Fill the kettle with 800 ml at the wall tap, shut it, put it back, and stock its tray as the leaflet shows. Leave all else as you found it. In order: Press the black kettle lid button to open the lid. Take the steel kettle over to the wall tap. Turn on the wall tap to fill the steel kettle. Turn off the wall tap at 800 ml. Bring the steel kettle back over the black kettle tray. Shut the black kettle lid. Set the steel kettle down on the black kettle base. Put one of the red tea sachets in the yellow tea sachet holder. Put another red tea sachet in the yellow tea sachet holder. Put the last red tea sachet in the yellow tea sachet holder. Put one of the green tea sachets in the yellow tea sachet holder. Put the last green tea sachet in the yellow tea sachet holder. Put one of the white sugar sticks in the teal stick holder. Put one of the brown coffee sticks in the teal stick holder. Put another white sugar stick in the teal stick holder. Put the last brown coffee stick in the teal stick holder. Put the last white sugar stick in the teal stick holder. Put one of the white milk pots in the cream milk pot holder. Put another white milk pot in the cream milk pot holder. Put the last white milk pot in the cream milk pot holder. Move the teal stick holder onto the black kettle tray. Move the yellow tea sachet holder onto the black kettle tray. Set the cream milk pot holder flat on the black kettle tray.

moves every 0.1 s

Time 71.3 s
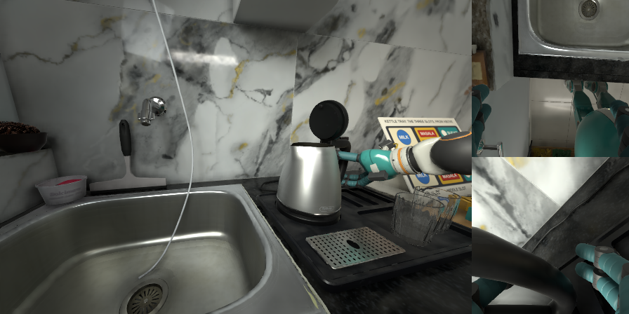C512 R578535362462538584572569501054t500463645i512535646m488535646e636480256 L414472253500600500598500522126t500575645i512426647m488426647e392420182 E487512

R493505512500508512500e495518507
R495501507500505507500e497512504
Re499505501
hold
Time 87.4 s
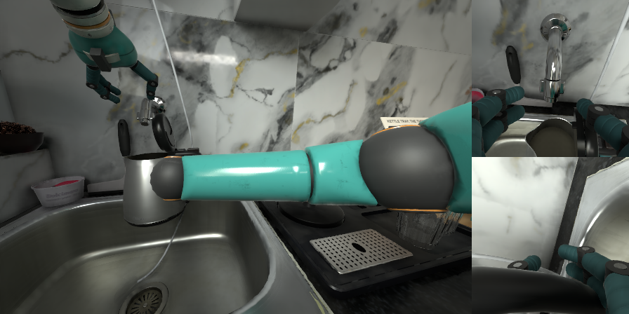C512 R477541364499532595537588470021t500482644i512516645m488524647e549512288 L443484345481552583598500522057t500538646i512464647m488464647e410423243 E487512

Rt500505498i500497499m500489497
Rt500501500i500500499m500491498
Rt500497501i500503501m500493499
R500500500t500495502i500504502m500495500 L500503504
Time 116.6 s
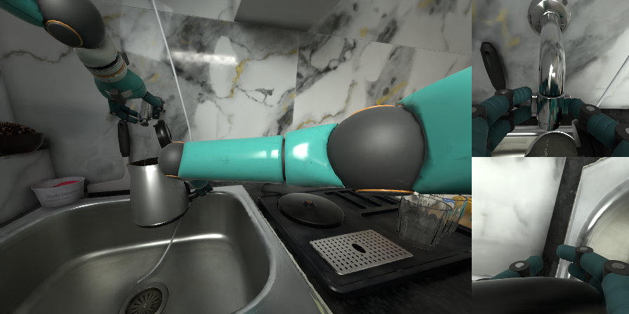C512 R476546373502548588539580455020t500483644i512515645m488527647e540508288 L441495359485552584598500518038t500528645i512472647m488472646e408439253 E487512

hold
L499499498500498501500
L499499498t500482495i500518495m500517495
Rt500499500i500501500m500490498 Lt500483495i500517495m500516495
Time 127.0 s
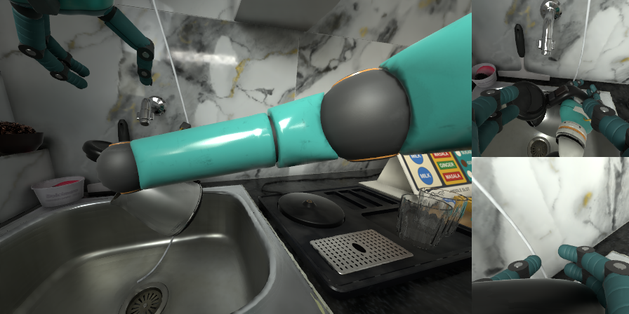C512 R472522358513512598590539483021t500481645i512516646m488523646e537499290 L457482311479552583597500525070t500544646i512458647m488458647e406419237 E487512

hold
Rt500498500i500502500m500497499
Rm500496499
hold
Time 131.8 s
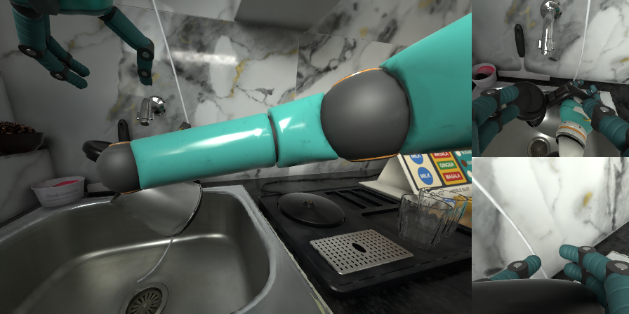C512 R472522358513512598590539483019t500482644i512517645m488522646e537499290 L457482311479552583597500525070t500544646i512458647m488458647e406419237 E487512

hold
Rt500501500i500499500m500494499
Rt500499501i500502501m500495500
Rt500497501i500503501m500497500
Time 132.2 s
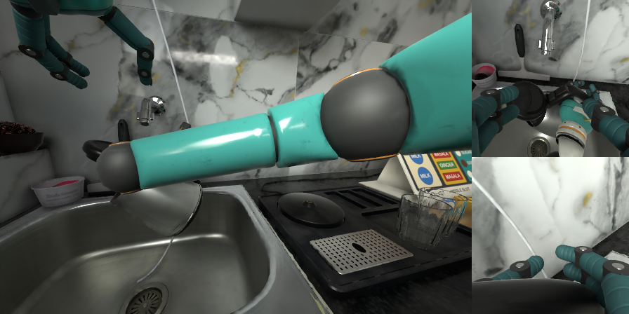C512 R472522358513512598590539483016t500484643i512514645m488522646e537499290 L457482311479552583597500525070t500544646i512458647m488458647e406419237 E487512

Rt500496501i500504501
Rm500497500
Rt500497501i500503501
Rt500500501i500501500m500496499
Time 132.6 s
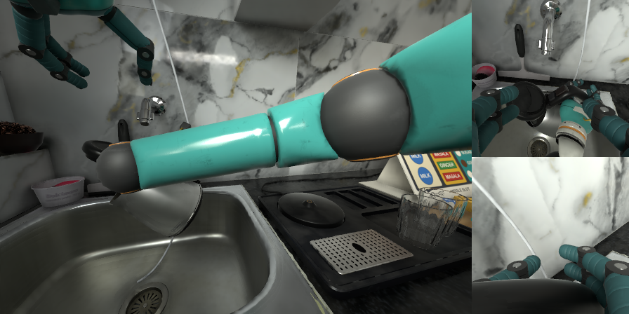C512 R472522358513512598590539483022t500480644i512518646m488523647e537499290 L457482311479552583597500525070t500544646i512458647m488458647e406419237 E487512

Rt500502499i500498499m500494498
hold
Rt500501499i500499500m500496499
hold
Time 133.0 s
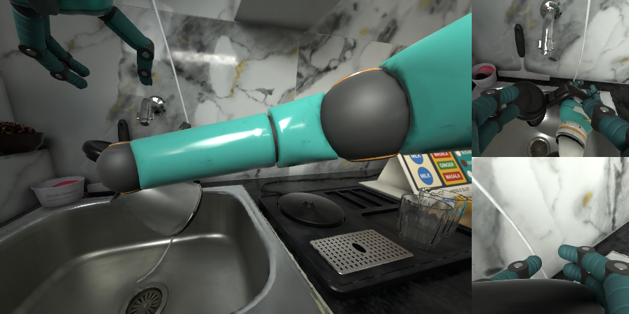C512 R472522358513512598590539483019t500482644i512516645m488521646e537499290 L457482311479552583597500525070t500544646i512458647m488458647e406419237 E487512

Rt500502500i500499500m500495499
Rm500494499
hold
Rt500501500m500495499
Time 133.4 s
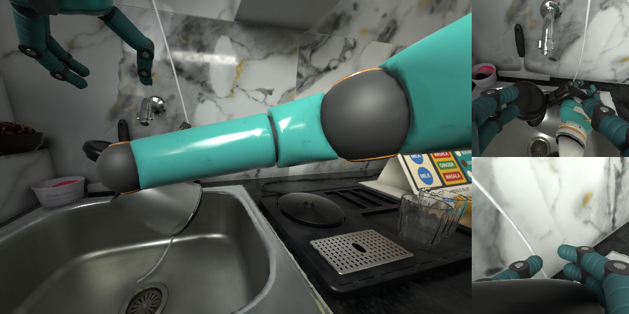C512 R472522358513512598591539483018t500483644i512516645m488522646e537499290 L457482311479552583597500525070t500544646i512458647m488458647e406419237 E487512

Rt500498500i500501500m500496499
Rt500498501m500497500
Rt500497501i500502501
Rt500499500i500501500
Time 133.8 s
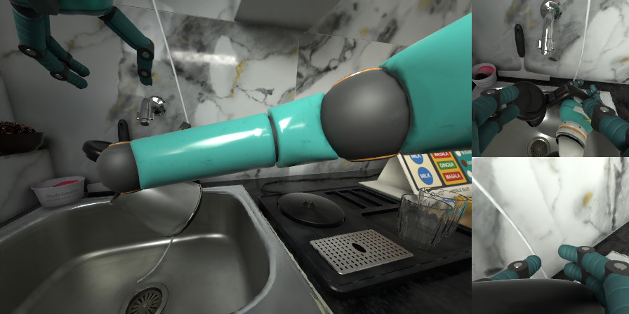C512 R472522358513512598590539483021t500481644i512517646m488522647e537499290 L457482311479552583597500525070t500544646i512458647m488458647e406419237 E487512

Rm500496499
hold
Rt500501500i500499500m500495499
Rt500504499i500497499m500493498
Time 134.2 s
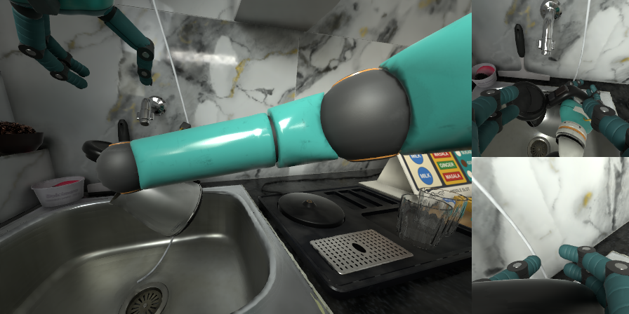C512 R472522358513512598590539483021t500481644i512517646m488522646e537499290 L457482311479552583597500525070t500544646i512458647m488458647e406419237 E487512

R500496498497500503500
R499495498497500502500
R499494498498500501500t500500501i500500501m500495499
R498494498498500500500t500499501i500501501m500496500
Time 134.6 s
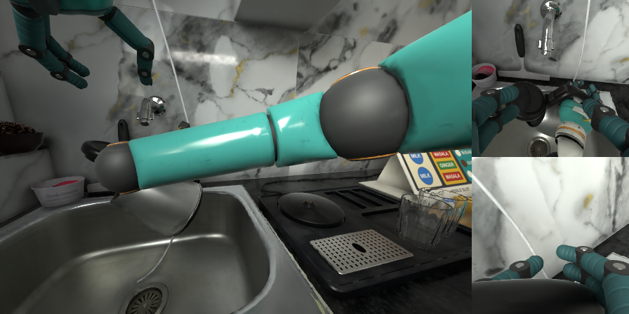C512 R472521358513511599591537483017t500484644i512515645m488521646e536498290 L457482311479552583597500525070t500544646i512458647m488458647e406419236 E487512

R497495498498500500500t500498501i500502501m500497500
R497494497499500500500t500498500i500502500m500497500
Rt500497501i500503501m500497500
R499496498498501501500m500498500
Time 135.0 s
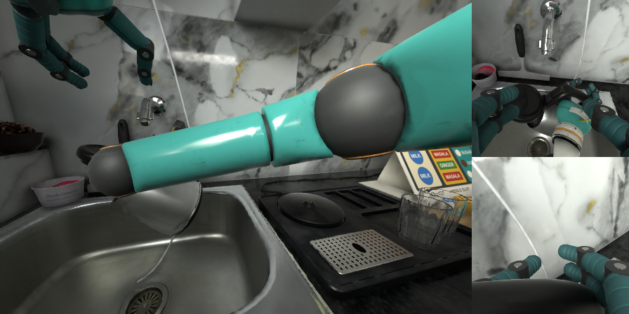C512 R471520357514508599593534484021t500481645i512517646m488522647e535498290 L457482311479552583597500525070t500544646i512458647m488458647e406419237 E487512

R499496499
Rt500499500i500501500
Rt500499500
Ri500501500
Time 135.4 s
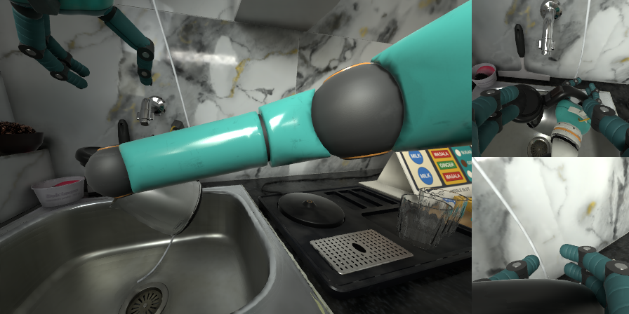C512 R471520357515507599593533484024t500479645i512518646m488523647e534498289 L457482311479552583597500525070t500544646i512458647m488458647e406419237 E487512

hold
Rt500501499i500499499m500496499
Rt500502499i500498499
Rt500503499m500495499
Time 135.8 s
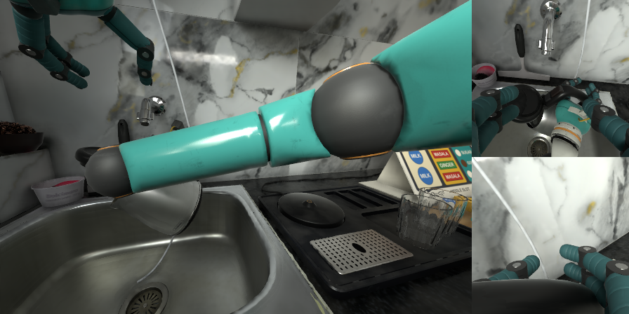C512 R471520357515507599593533484022t500480644i512518646m488522647e534498289 L457482311479552583597500525070t500544646i512458647m488458647e406419237 E487512

Rt500504499i500497499m500494498
Rt500504499i500497499m500493498
Rm500494499
Rt500501500m500496499
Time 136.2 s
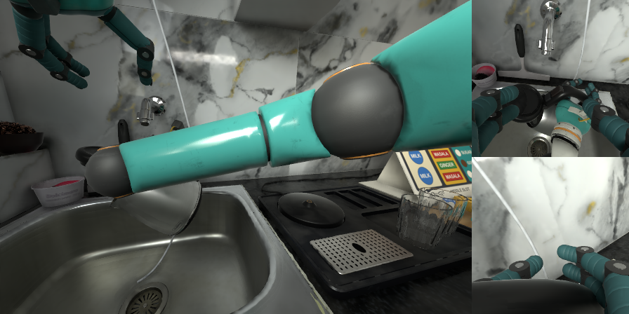C512 R471520357515507599593533484017t500484644i512515645m488521646e534498289 L457482311479552583597500525070t500544646i512458647m488458647e406419237 E487512

Rt500499501i500501501m500497500
Rt500497501i500502501m500498500
Rt500497501i500503501
Rt500497501m500498500
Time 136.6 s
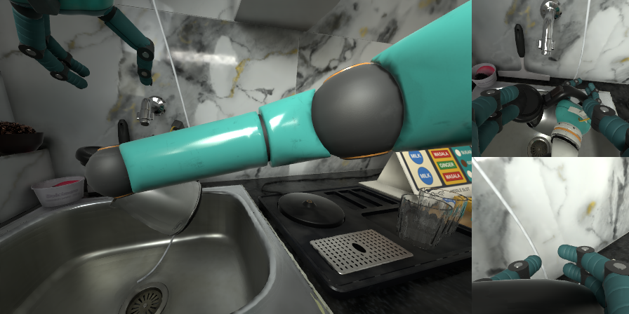C512 R471520357515507599593533484020t500481644i512517646m488521646e534498289 L457482311479552583597500525070t500544646i512458647m488458647e406419237 E487512

Ri500502501m500499500
hold
Rt500499500
hold
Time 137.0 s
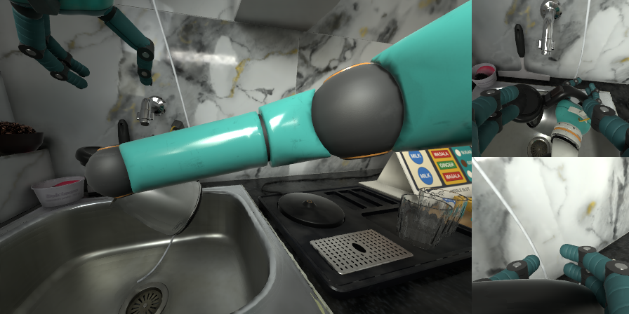C512 R471520357515507599593533484023t500480645i512518647m488522647e534498289 L457482311479552583597500525070t500544646i512458647m488458647e406419237 E487512

Rt500499500i500501500
hold
Rt500501500i500500499m500498500
Ri500498499m500497499
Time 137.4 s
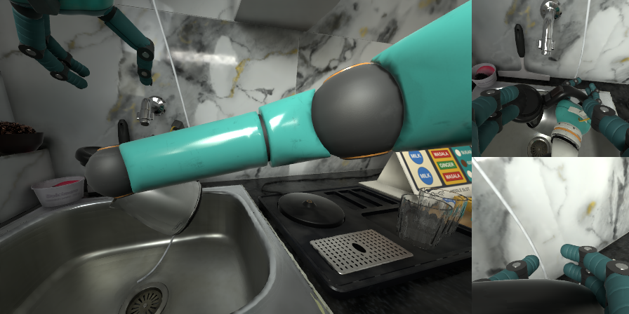C512 R471520357515507599593533484024t500479645i512519646m488522647e534498289 L457482311479552583597500525070t500544646i512458647m488458647e406419237 E487512

Rt500502499m500496499
hold
R500496499497500502500
R499496498
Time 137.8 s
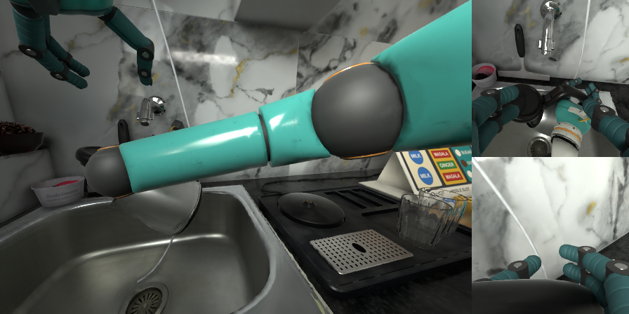C512 R471520357515507599593532484020t500481644i512518646m488521646e534498289 L457482311479552583597500525070t500544646i512458647m488458647e406419237 E487512

R499496498498500501500
R498495498498500501500i500499500
R499495498498500501500t500501500i500498500m500496500
R499495498
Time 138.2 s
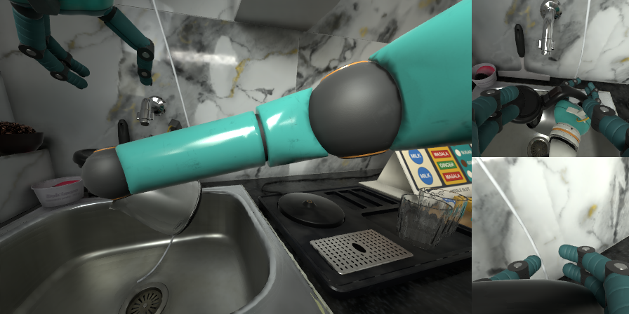C512 R470519357515505599594530485020t500481644i512517646m488521646e533498289 L457482311479552583597500525070t500544646i512458647m488458647e406419236 E487512

R500496499497500502500
hold
Rt500499500i500501500m500497499
Rt500498501i500502501m500498500
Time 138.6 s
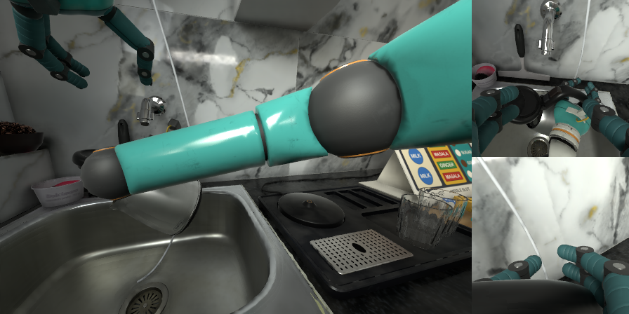C512 R470519357515504599594529485019t500482644i512516646m488521647e533497289 L457482311479552583597500525070t500544646i512458647m488458647e406419237 E487512

R500497499
Rt500498501m500499500
Ri500501500
hold
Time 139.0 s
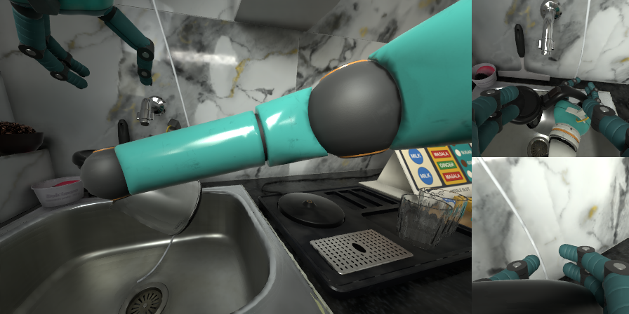C512 R470519357515504599594529485022t500480645i512517647m488521647e533497289 L457482311479552583597500525070t500544646i512458647m488458647e406419237 E487512

Ri500501500
hold
hold
hold
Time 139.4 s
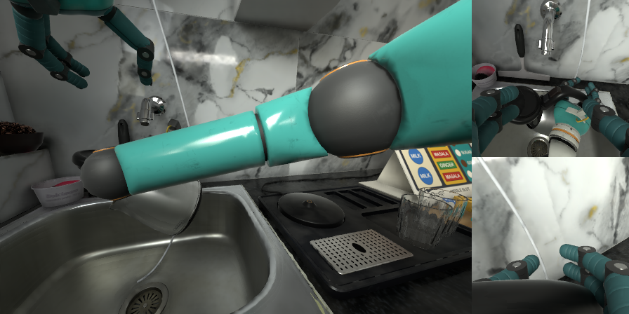C512 R470519357515504599594529485023t500479645i512518646m488521647e533497289 L457482311479552583597500525070t500544646i512458647m488458647e406419237 E487512

hold
hold
hold
R499496499497500502500
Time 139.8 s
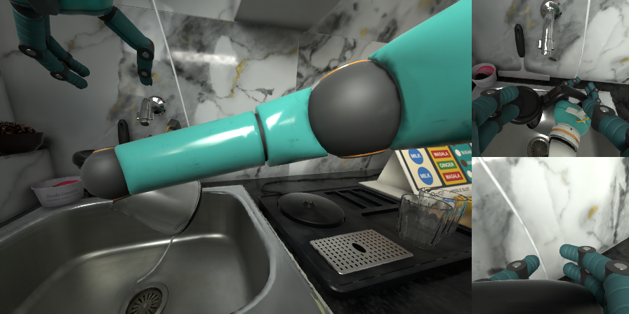C512 R470519357515504599594529485023t500479645i512518646m488521647e533497289 L457482311479552583597500525070t500544646i512458647m488458647e406419237 E487512

R498495499498500501500
R498495498498500501500
R499496498498500501500
R499496498
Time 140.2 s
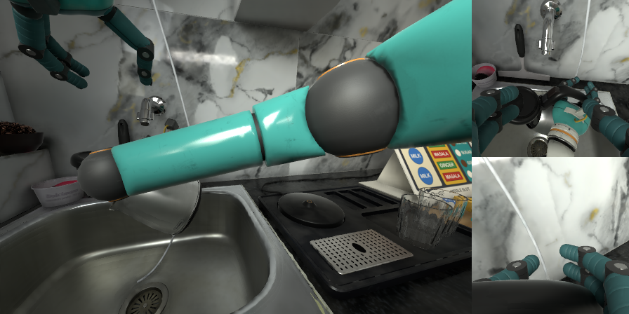C512 R469519356515503599595527485023t500479645i512518646m488521647e532497289 L457482311479552583597500525070t500544646i512458647m488458647e406419236 E487512

hold
hold
hold
hold
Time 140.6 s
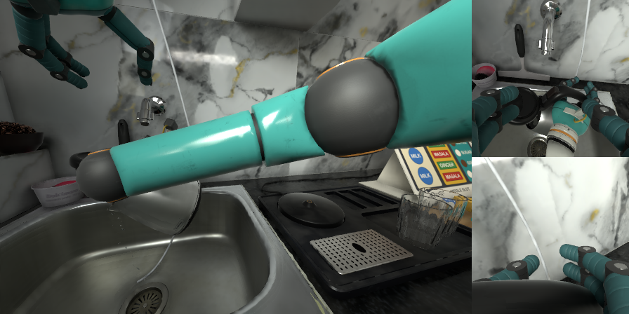C512 R469518356515502599595527485023t500479645i512518646m488521647e532497289 L457482311479552583597500525070t500544646i512458647m488458647e406420237 E487512

R500497500497500502500
hold
hold
hold
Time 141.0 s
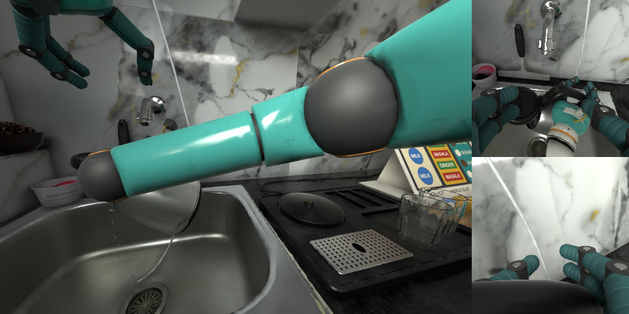C512 R469519357515502599595526485023t500479645i512518646m488521647e532497289 L457482311479552583597500525070t500544646i512458647m488458647e406419236 E487512

hold
hold
hold
hold
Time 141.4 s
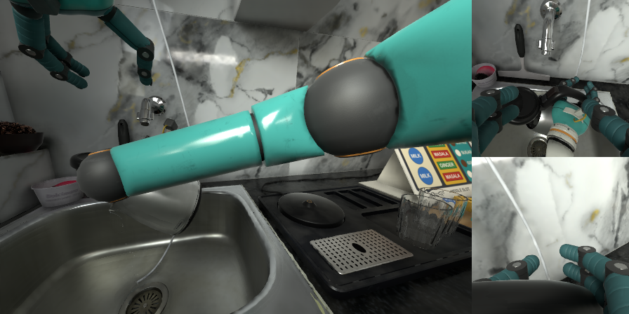C512 R469519356515502599595526485023t500479645i512518646m488521647e532497289 L457482311479552583597500525070t500544646i512458647m488458647e406420237 E487512

hold
hold
hold
hold
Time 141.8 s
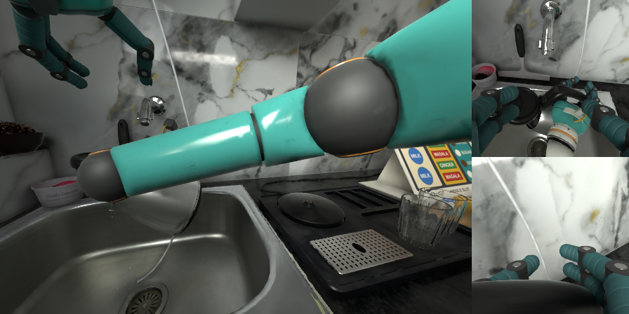C512 R469519356515502599595526485023t500479645i512518646m488521647e532497289 L457482311479552583597500525070t500544646i512458647m488458647e406419237 E487512

hold
hold
hold
hold
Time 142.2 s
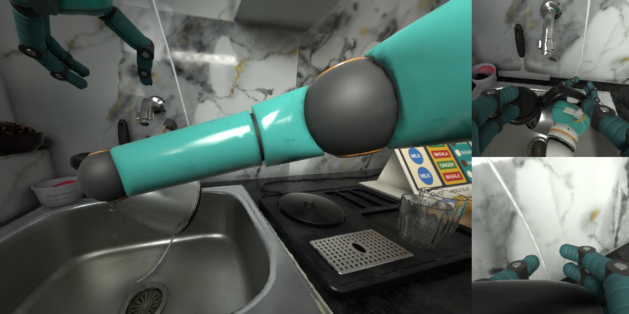C512 R469519356515502599595526485023t500479645i512518646m488521647e532497289 L457482311479552583597500525070t500544646i512458647m488458647e406419237 E487512

hold
hold
hold
hold
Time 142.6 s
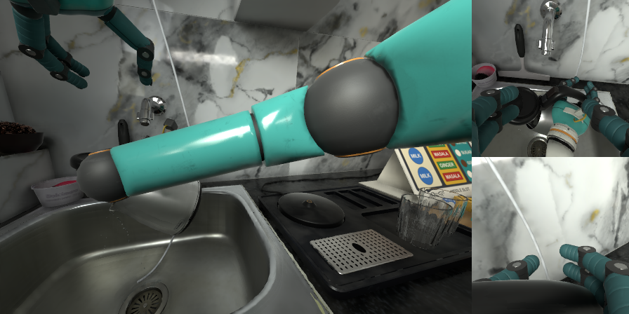C512 R469519356515502599595526485023t500479645i512518646m488521647e532497289 L457482311479552583597500525070t500544646i512458647m488458647e406419237 E487512

hold
hold
hold
hold
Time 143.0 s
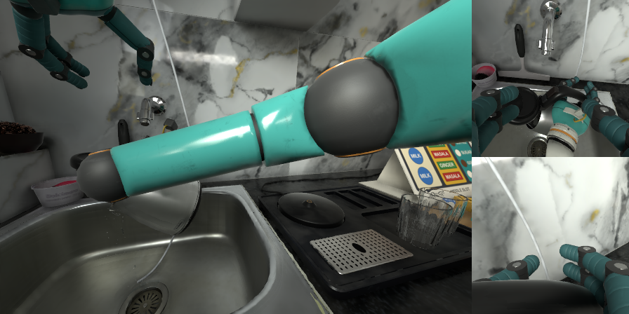C512 R469519356515502599595526485023t500479645i512518646m488521647e532497289 L457482311479552583597500525070t500544646i512458647m488458647e406419237 E487512

hold
hold
hold
hold
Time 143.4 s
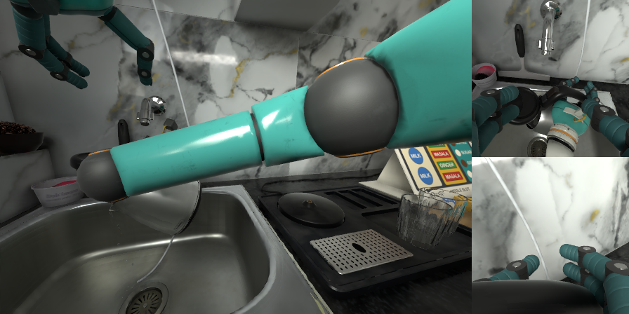C512 R469519356515502599595526485023t500479645i512518646m488521647e532497289 L457482311479552583597500525070t500544646i512458647m488458647e406419237 E487512

hold
hold
hold
hold
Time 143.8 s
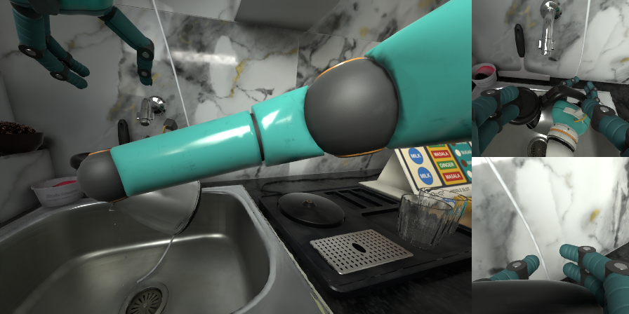C512 R469519356515502599595526485023t500479645i512518646m488521647e532497289 L457482311479552583597500525070t500544646i512458647m488458647e406419237 E487512

hold
hold
hold
hold
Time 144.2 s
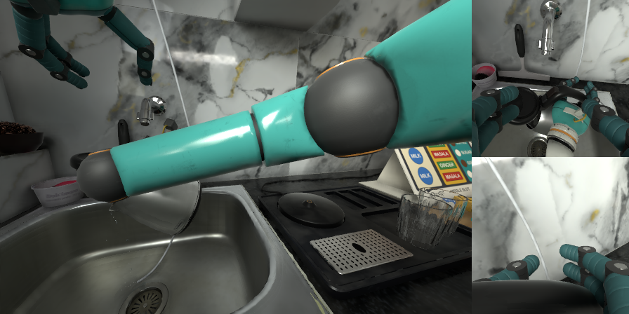C512 R469519356515502599595526485023t500479645i512518646m488521647e532497289 L457482311479552583597500525070t500544646i512458647m488458647e406419237 E487512

hold
hold
hold
hold
